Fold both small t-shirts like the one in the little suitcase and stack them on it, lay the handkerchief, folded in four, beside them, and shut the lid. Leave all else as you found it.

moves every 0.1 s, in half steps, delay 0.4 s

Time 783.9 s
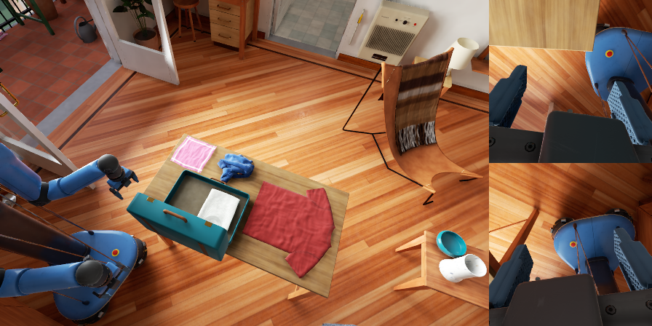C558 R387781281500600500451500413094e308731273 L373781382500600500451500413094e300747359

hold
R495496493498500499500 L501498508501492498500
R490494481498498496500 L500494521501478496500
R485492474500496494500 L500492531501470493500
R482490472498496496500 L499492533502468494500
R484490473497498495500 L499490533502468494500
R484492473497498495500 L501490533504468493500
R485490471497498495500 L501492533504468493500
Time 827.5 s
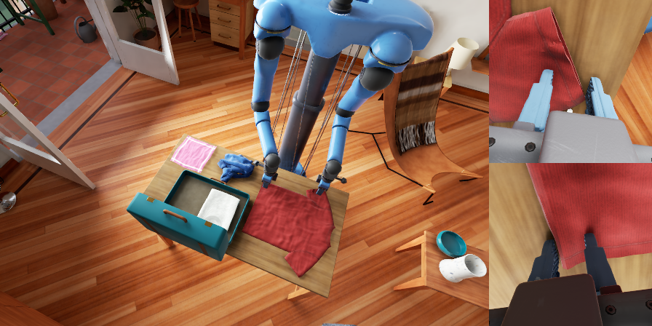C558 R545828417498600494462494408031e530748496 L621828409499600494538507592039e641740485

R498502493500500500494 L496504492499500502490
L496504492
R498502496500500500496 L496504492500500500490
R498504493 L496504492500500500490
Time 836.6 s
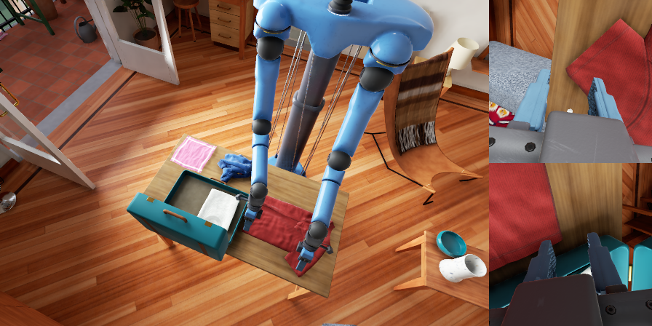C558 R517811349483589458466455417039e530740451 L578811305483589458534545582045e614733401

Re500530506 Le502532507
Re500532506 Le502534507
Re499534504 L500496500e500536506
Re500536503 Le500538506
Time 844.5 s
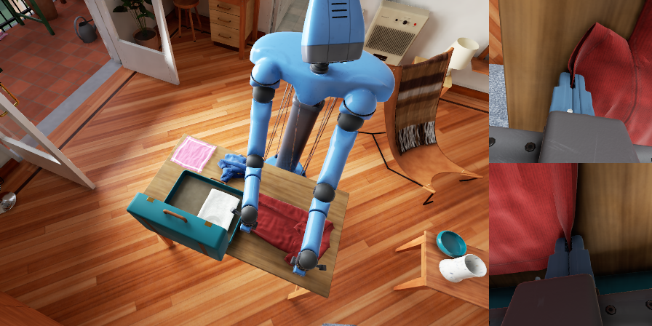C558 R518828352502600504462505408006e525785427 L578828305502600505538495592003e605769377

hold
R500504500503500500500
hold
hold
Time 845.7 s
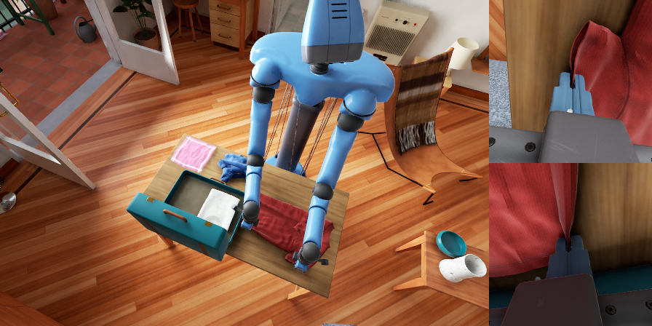C558 R518826353498600496462496408004e526790432 L578822307498600494538507592003e607779384

R506486515482500509500 L518462547479500509500
R507488516484500507500 L521466552478500508500
R507490516484500507500 L523474556478500508500
R506492518484500507500 L525480560481500507500
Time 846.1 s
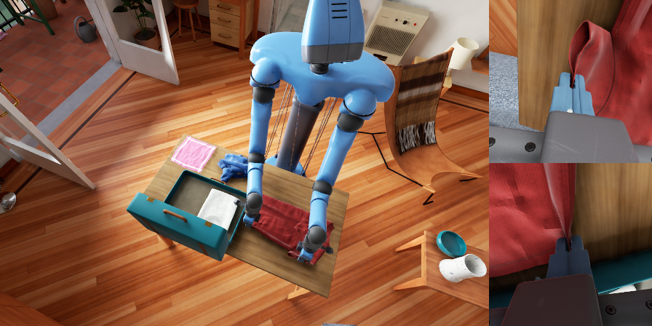C558 R519823355494598483462481409004e528795439 L581813312491597477537524590003e611789394

R507494519482500506500 L525488563481500507500
R509496521482500506500 L525496566479500509500
R507498519484500507500 L527504564479500509500
R507500519484500507500 L527510562479500509500
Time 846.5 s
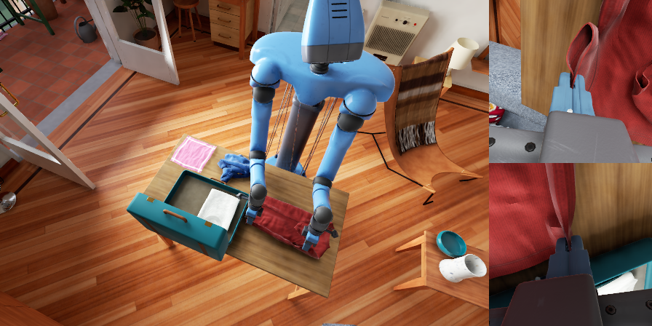C558 R520820358488595470464467413004e530800448 L585805324485591461535542584003e616799407

R507504516482500509500 L523518556484500507500
R508506515482500509500 L520524554489500504500
R504508514485500506500 L518530547
R502510513486500504500 L516534540
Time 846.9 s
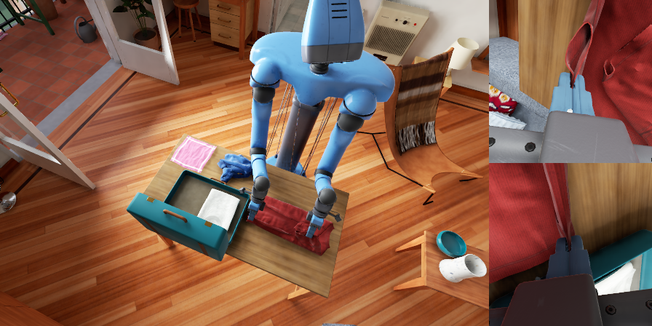C558 R522819363483589458466455418004e532804458 L591804338479583448531556576003e624807427

R505510510 L513536532
R505510507 L511536527
R500512506 L509538521
R502512504 L505538512
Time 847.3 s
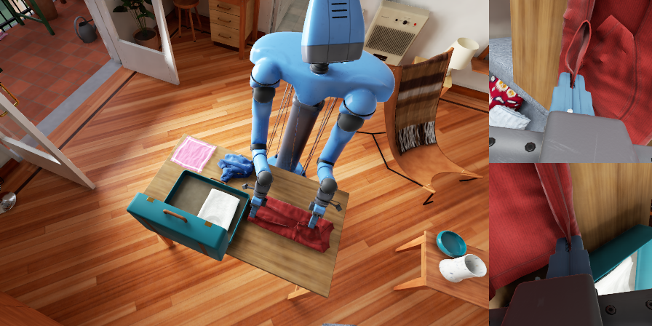C558 R523820366478582447469443424004e533807469 L596809350476577440529564571003e631810447

R500508503 L504534508
R499508502 L502528504
L500516503
hold
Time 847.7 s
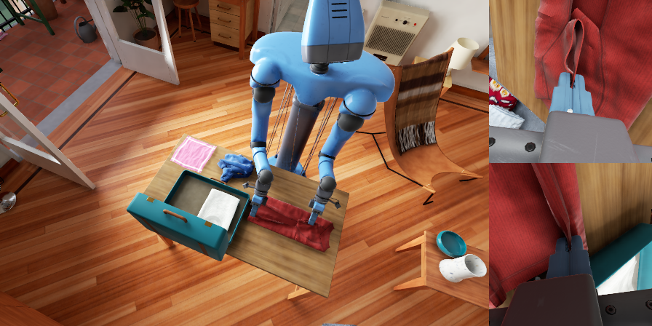C558 R524823368477580444469440426004e533808473 L599817356476577441529564571003e635809459

L500500500
hold
R502500501499500502514 L500500500500500500515
R503498505 L502496504
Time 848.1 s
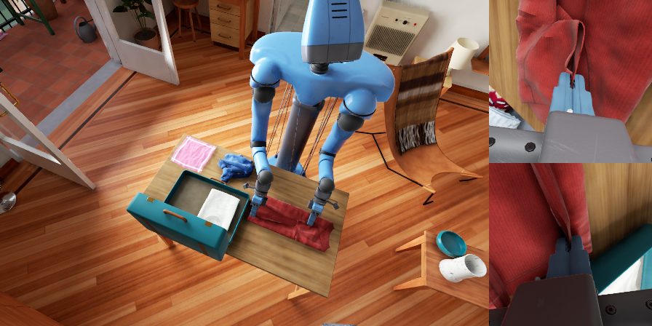C558 R524824368477580444469440426004e533809474 L599823357476577441529564571003e636808463

R504496508500500500517 L504492508500500500518
R502496507 L504492508
R502496504500500500503 L503496505500500500505
R503496503 L502498504
R503496505 L502498504500500500503
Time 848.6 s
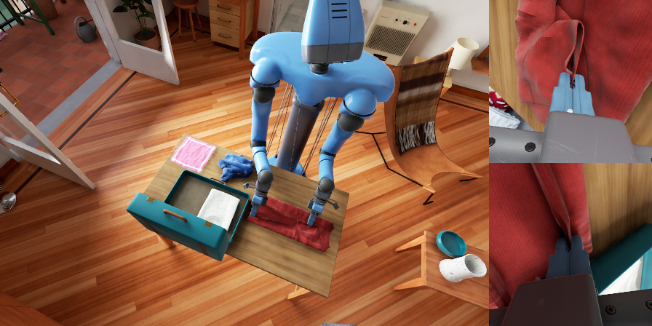C558 R524824369477580444470440426008e533809475 L599823358476577441529564571004e636808463

R507498514501500498500 L504496511
R510498522504500498500 L506494518503500500503
R514498527504500498500 L509494521504500498500
R516492527503502497512 L510490519506500500506
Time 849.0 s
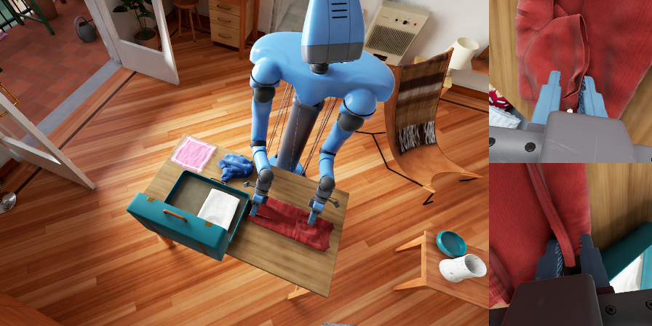C558 R525824370477580444470440426024e533809476 L600822359476577441529564571024e637808464

R523466522500508494500 L511472515506492505500
R530444515498512490500 L514456509504486508500
R520460507498510493500 L510470503503490505500
R506488502
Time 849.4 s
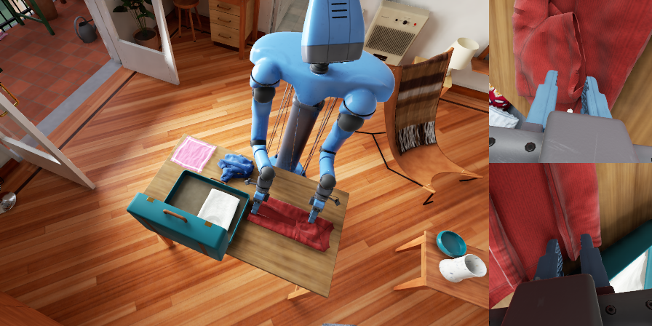C558 R527823374478581446469441425024e533809478 L601821362477578442530563572030e637808466

hold
L499500502
hold
hold
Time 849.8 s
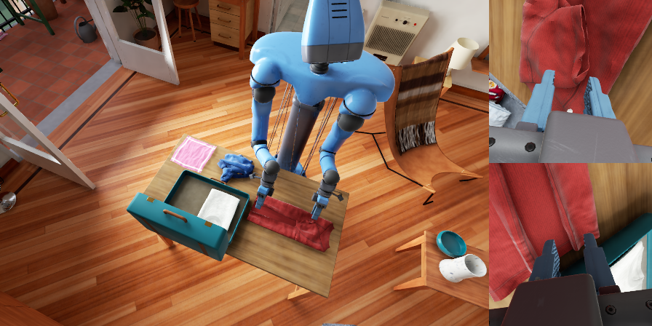C558 R532815378478582446461442428036e534809476 L604814365477579443522561576036e636808465

hold
R500496500 L500496500
R500488500e501494496 L500488500e498494499
R500478500e500480497 L500478500e500482500
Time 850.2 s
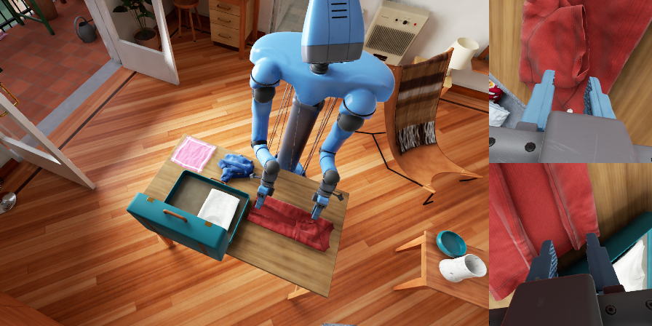C558 R532815378478582447461443428036e534809476 L604814365477579443522561576036e636808465

R500468500e500468500 L500468500e500468503
R500458500e501460498 L500458500e500460500
R500450500e501458496 L500450500e498458496
R500448500e501458493 L500450500e498460496
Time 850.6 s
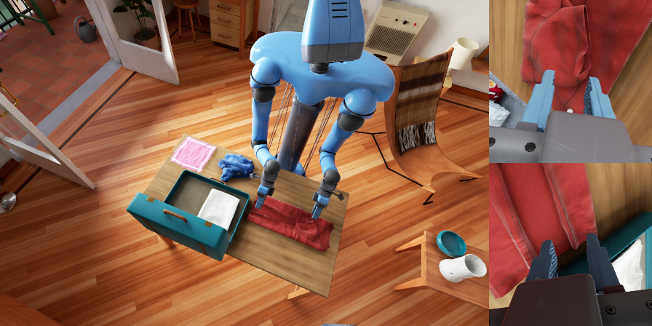C558 R532813378478582447461443428036e534808476 L604813365477579443522561576036e636808464

R500456500e500460497 L500456500e498460499
R500462500e500460500 L500460500e499460502
R500460503e500460500 L500460500e500460503
R500458503e500460500 L500458500e499460502
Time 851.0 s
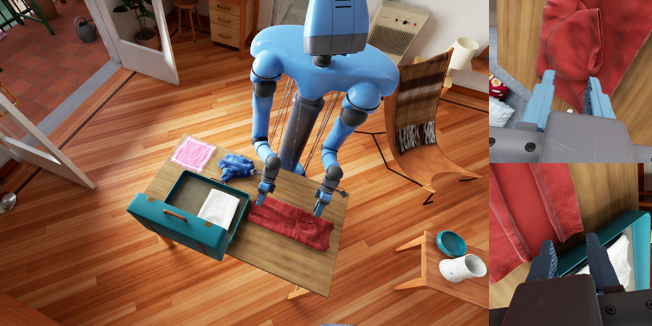C558 R532803378478582446461442428036e534800475 L604803365477579443522561576036e636800464

R500458500e500460500 L500458500e500460500
R500462500e500460500 L500462500e500460503
R500462500e500460500 L500462500e500460503
R500460500e500460500 L500460500e500460503
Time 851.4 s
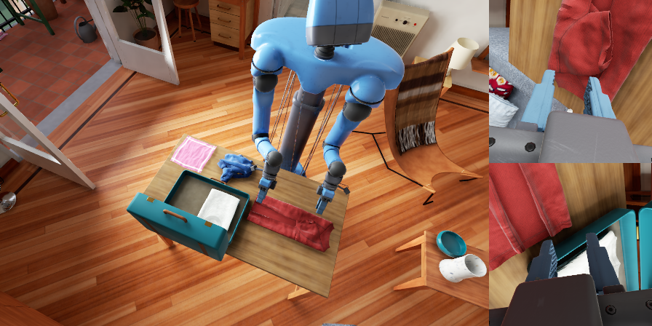C558 R532793378478582447461443428036e534791475 L604793365477579443522561576036e636791463

R500460500e500460500 L500458500e500460503
R500460500e500460500 L500458500e499460502
R500460500e501460498 L500458500e499460502
R500460500e500460500 L500460500e500460503
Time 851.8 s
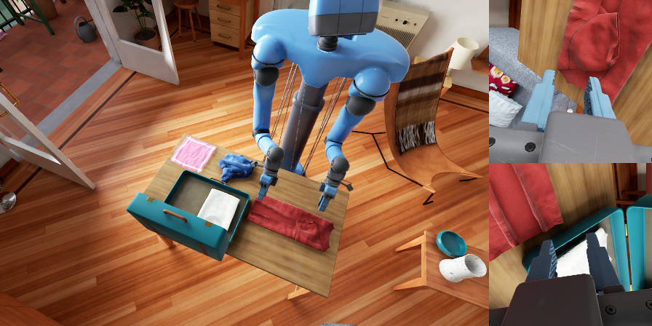C558 R532784378478582447461443428036e534782475 L604784365477579443522561576036e636782463

R500460500e500460500 L500460500e500460503
R500460500e500460500 L500462500e500460503
R500466500e500460503 L500466500e502458507
R500476500e499466507 L500476500e504462511
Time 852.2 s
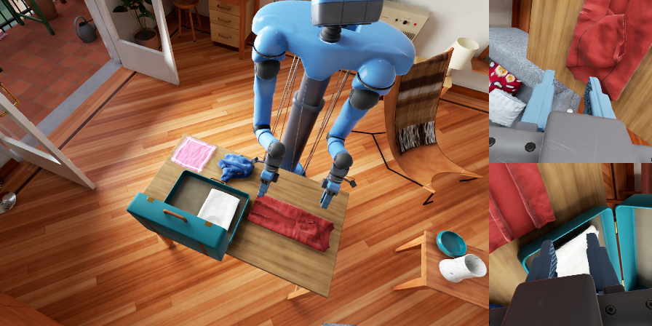C558 R532775378478582447461443428036e534773475 L604775365477579443522561576036e636772463

Re499482504 L500488500e501480508
R502496501
hold
L500498500
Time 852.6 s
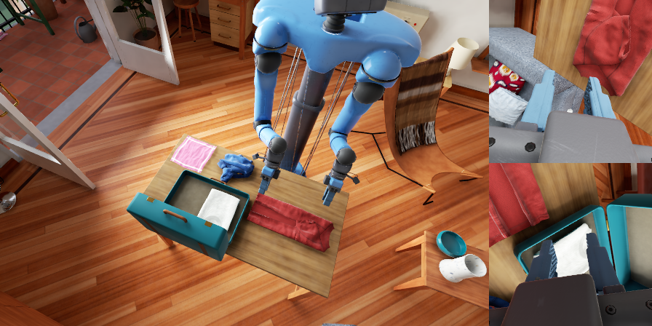C558 R532767378478582447461443428036e534764475 L604767365477579443522561576036e636763463

R498498499
hold
B500504506
B499515520
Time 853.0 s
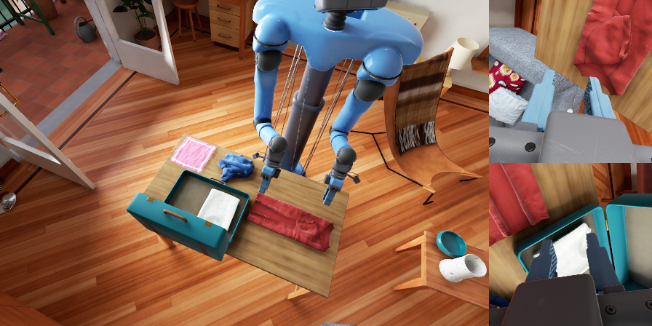C558 R532767378478582447461443428036e534761476 L604767365477579443522561576036e636761464

B497527537
B496534547
B497534546
B498527536
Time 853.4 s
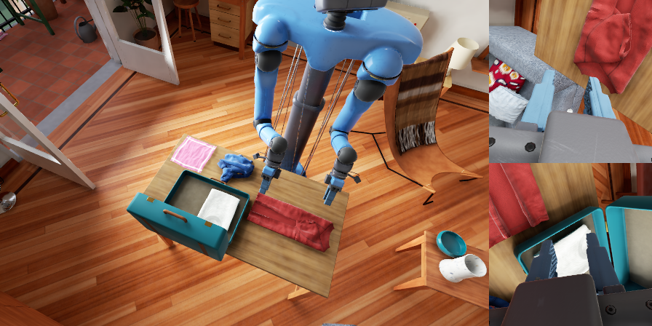C558 R534767377479582446462443428036e535761475 L606766365478579443521561576036e637761464

B499513519
L483494504498500499500
hold
hold
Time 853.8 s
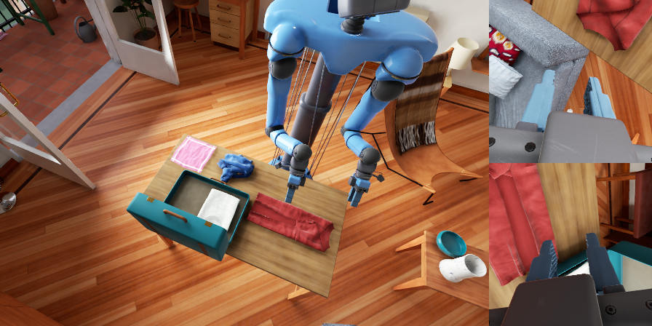C558 R565767366486582444472443423036e549761465 L638767364486579441510561579036e652761467

hold
hold
hold
hold
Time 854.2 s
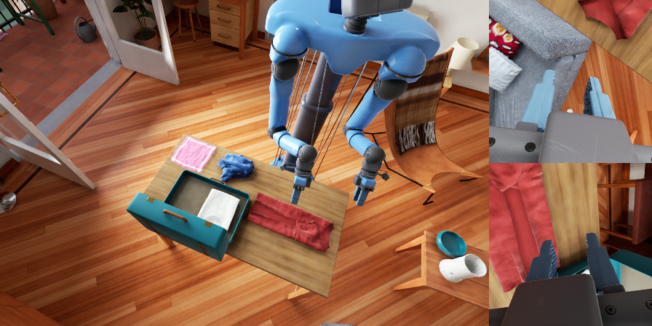C558 R567767366488582444473443423036e553761463 L639766365487579440509561578036e656761468

hold
hold
B500500500
R503504500 L503504500
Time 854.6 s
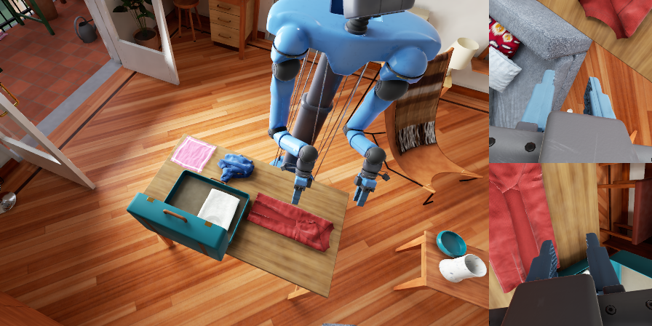C558 R569767365487582444474442423036e553761463 L642767364487579440509561579036e656761468

R506514500e500514500 L506514500e500514500
R503526500e501530498 L503528500e500530497
R499536502e501540498 L497536500e500540497
R497544500e499542502 L497544500e500540503
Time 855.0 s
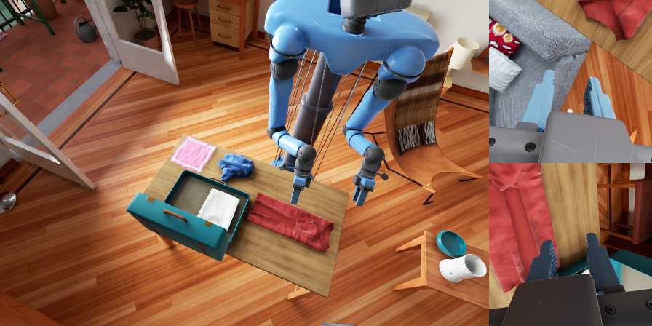C558 R567767366488582444473443423036e553761463 L640766365487579440509561578036e656761468

R497552500e498542506 L497552500e501540508
R500546500e499540504 L500546500e500540503
R502540501e500540500 L503538500e500540500
R502538501e500540500 L502538501e500540500
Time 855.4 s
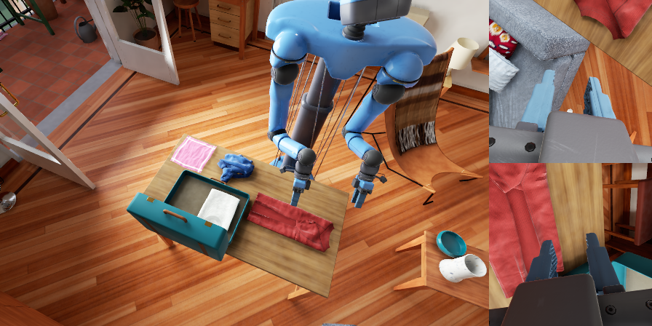C558 R568774365487582444473443423036e553767463 L641773365487579440509561578036e656766468

R500540500e500540500 L500540500e500540500
R498540499e500540500 L500538500e500540500
R500538500e501540498 L500538500e500540500
R500536500e501540498 L500538500e500540500
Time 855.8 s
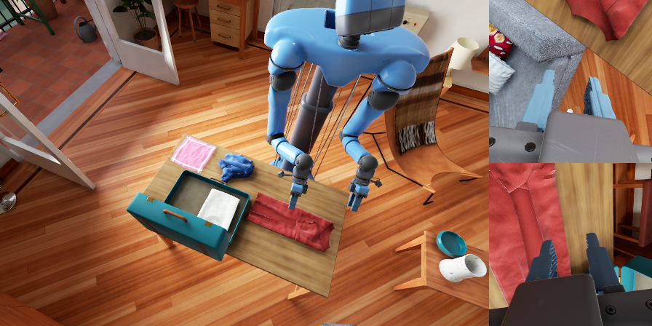C558 R568784365487582444473443423036e553776463 L641784364487579440509561578036e656775469

R500538500e500540500 L500540500e500540500
R500540500e500540500 L500538500e500540500
R500538500e500540500 L499538502e500540500
R500538500e500540500 L499538502e500540500
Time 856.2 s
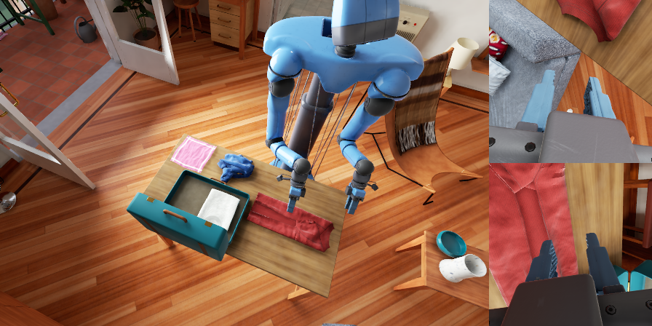C558 R568793365487582444473443423036e553785463 L641793364487579440509561578036e656784469

R500534500e501540496 L500534500e498540496
R500522500e502536494 L500522500e499538492
R500508500e501518496 L500508500e498520493
hold
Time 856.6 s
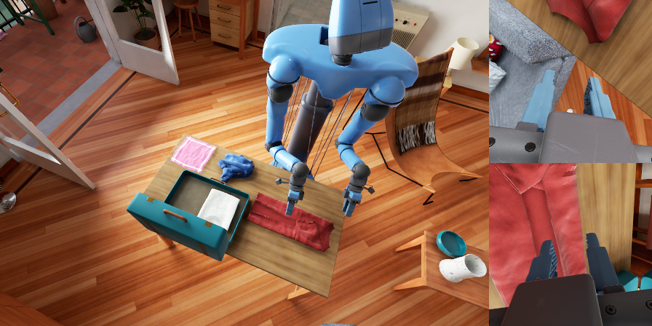C558 R568802365487582444473442423036e553794463 L641802365487579440509561578036e656793469

hold
hold
hold
R510502488501512493500 L498504499504492511500
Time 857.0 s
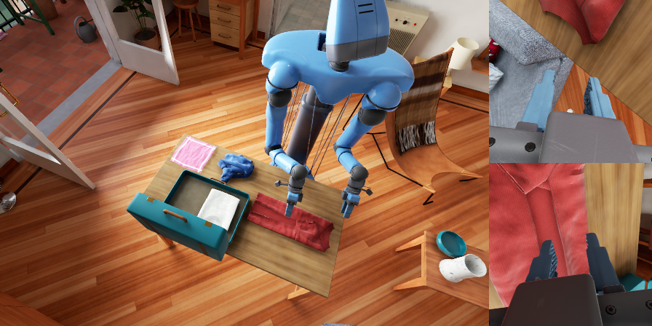C558 R568806365487582444473443423036e553801462 L641806364487579440509561578036e656800468

R522504474502526486503 L497506495506482521503
R527504471501530483500 L495508493506478524500
R526504472501530483500 L494508495508480525504
R523502472500530482500 L494506495508480525500
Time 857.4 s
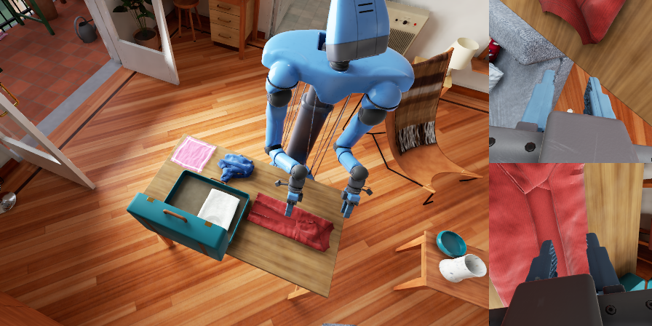C558 R568806365487582444472443423036e553801462 L641806365486579440507561579036e656800468

R525502471500530482503 L494506495508480525500
R526504472501530483500 L494506495508480525500
R526504472501528483500 L495506493506478524500
R525502471501528483500 L497504495506478524500
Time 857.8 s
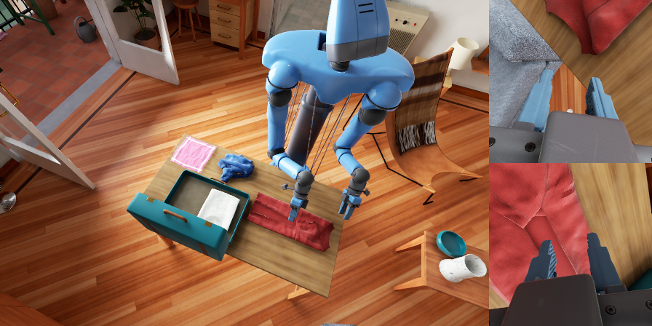C558 R574807358486584448448449432039e557799454 L639807363481579442484556581040e655800467

R525502471500530482500 L495504496508480525504
R526502472500530482500 L494506495508480525500
R526502472503528481503 L494506495506480524505
R526504472503528481500 L494504495506480524500
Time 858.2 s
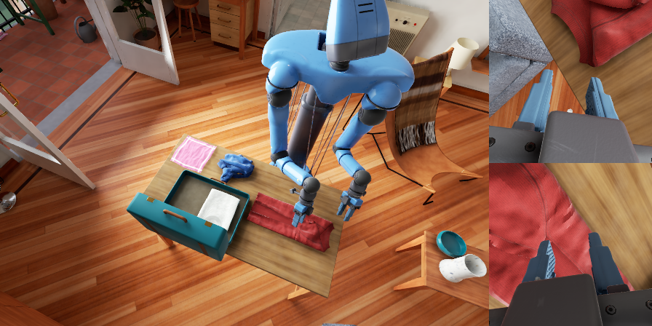C558 R580808352486586451427458446041e561796446 L638809362476578443460546580040e655800466

R526504472500530482504 L494506495508480525500
R527502471500530482500 L492506494508480525500
R527502471501528483500 L492508494508480522500
R528504474501528483500 L490512494507480519500
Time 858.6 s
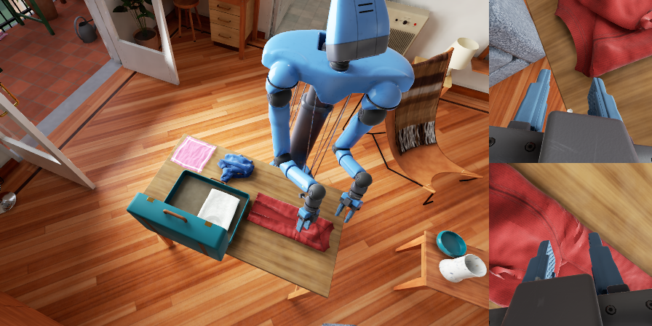C558 R585808345487589456412470464041e564792438 L637810361470576443441532574045e654800466

R528506474501530483500 L487516494508482515500
R529510475502528488500 L487518494508484512500
R531514479505524494500 L485520493507484511500
R532518480508522496500 L482520493507482511500
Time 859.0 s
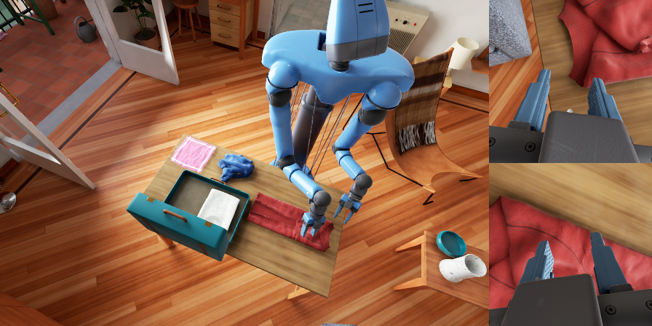C558 R591809339490591459403482486045e568788431 L635812359465574442425515565045e654800466

R534520482508524496503 L484520494509482511500
R534520482508524496500 L485522493508484512500
R534520482508522496500 L485520493507484511500
R534520482507522498500 L490512497505490507500
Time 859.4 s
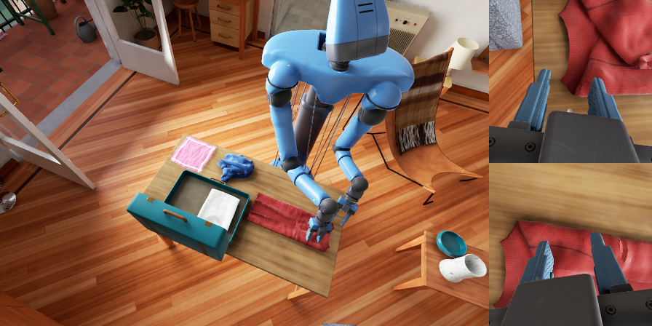C558 R598812333488593464401490506045e572783425 L632816358466574442416504555045e655800466

R534520482507524498500
R535518483508524496500
R531516485507522495500
R518510491504512498500
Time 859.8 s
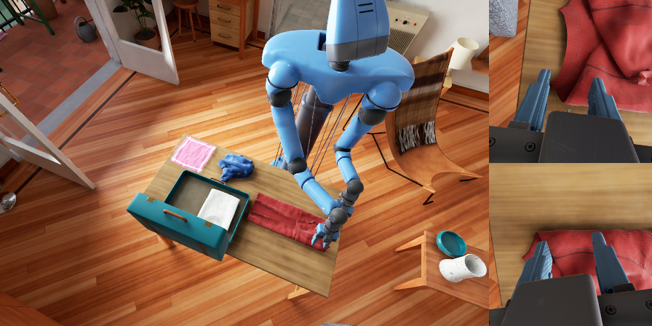C558 R605817329485595473403491524048e578774417 L629821356467575443410494544045e656800466

R506504500
hold
hold
R498514499 L500512503
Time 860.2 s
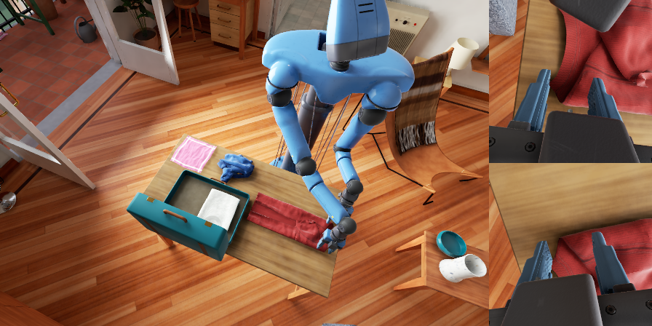C558 R612821325483597481409491540048e585760408 L628821356467575443410494543045e656800466

R498530496 L500522503
R498524496 L499520502
R500512497 L500512500
R500510500 L500510500
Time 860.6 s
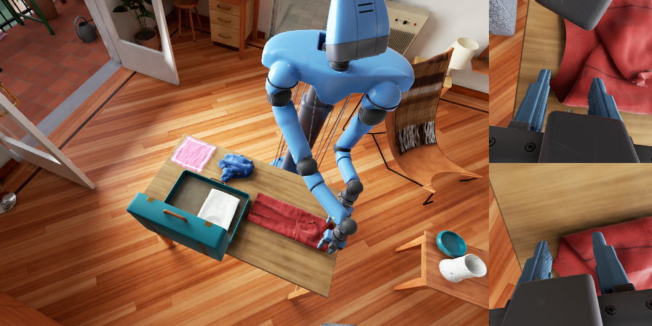C558 R613822325482597481409491540048e586758407 L628821356467575443410494543045e656800466

R500508500 L499508502
hold
L500504500
L501504498
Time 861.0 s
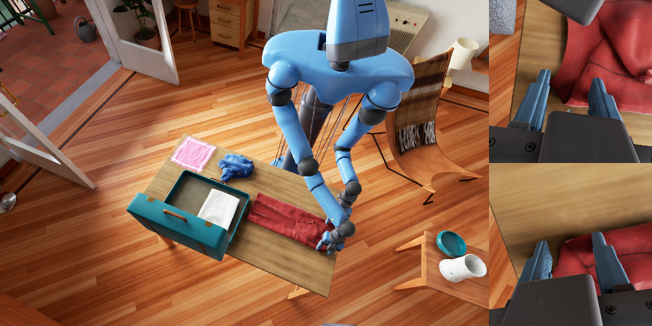C558 R612827325482597481409491540048e586756405 L628825356467575443410494543045e656800467

R499506502500500500495 L501504498500500500496
hold
L500502500501500498500
hold
hold
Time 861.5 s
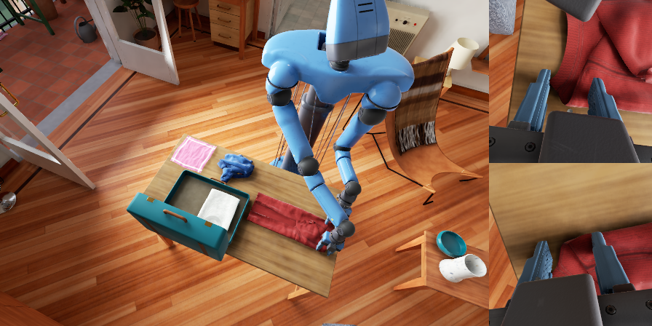C558 R612827325483597481409491540047e586755405 L628826357467575443410493543045e656800468

hold
R497504500500500500494 L500504500500500500494
R495504503 L497504500
R493504502502500501490 L496502502501500498490
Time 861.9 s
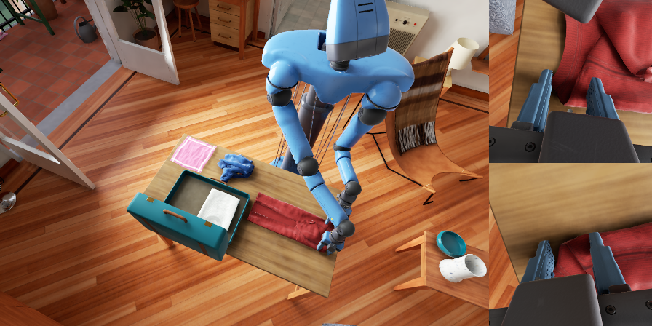C558 R613827325483597481409492540043e586756405 L628825357467575443410493543041e656800468

R492504504502500501490 L495502503501500498490
R493504502500500500496 L494504500501500498497
R493504502 L494504500
R492504504500500500492 L493502502500500500493
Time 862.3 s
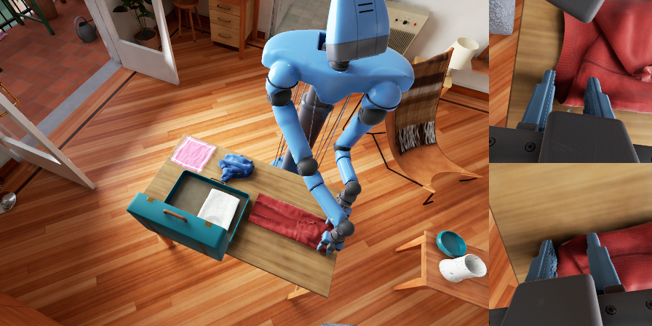C558 R612827325483597480409492540037e585757406 L628825357466575443410493543035e656800468

R490504502 L493502502
R490504502501500498495 L493504502501500498495
R492504504 L495504503
R493504502500500500494 L495504503500500500494
